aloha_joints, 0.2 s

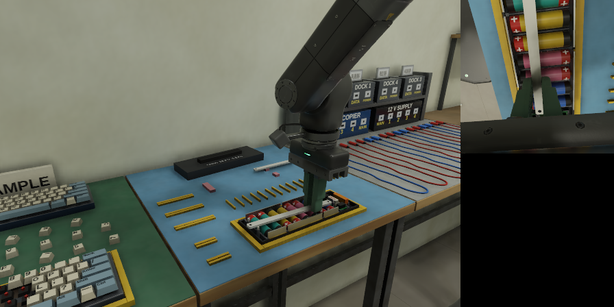R joints -10 28 112 1 40 -79, 414 2 32, 0 2 -100, 100 -2 0, 11. Torso joints 429. Base. Camera 17 410 337, 82 -46 -34, -50 -87 -2
[-0.179, 0.481, 1.958, 0.025, 0.699, -1.387, 0.10, 0.429, 0.000, 0.000, 0.000]

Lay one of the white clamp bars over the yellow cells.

[-0.179, 0.484, 1.962, 0.026, 0.693, -1.382, 0.06, 0.429, 0.000, 0.000, 0.000]
